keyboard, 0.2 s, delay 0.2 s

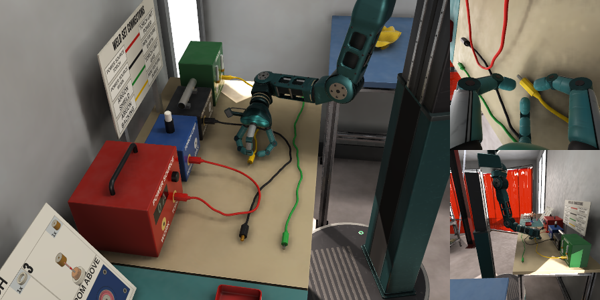R 30 924 1121, -18 78 -60, 22 63 75, 34, tips 0 -26 136, 22 13 136, -22 12 136. Base. Camera 943, -3 62 78, 100 5 0

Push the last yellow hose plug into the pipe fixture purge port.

> f2 x10 thumb 0 3 0 index -4 -1 0 middle 2 -1 0
